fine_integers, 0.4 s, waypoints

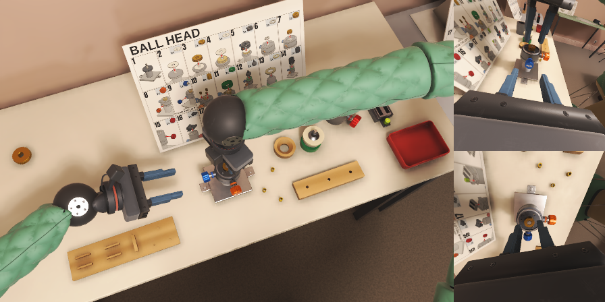R 589 19 131, 0 0 -100, -92 -39 0, 32. L 577 148 108, 8 -94 -34, -100 -8 0, 45. Camera 295 99 950, 36 -10 -93, -26 -97 0
58878,1869,13063,26224,-17276,-31,3153,57746,14788,10758,15321,-14079,10733,4520

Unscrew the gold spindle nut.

59010,1945,11206,26010,-17723,27,3153,57750,14766,10755,15319,-14080,10728,4520
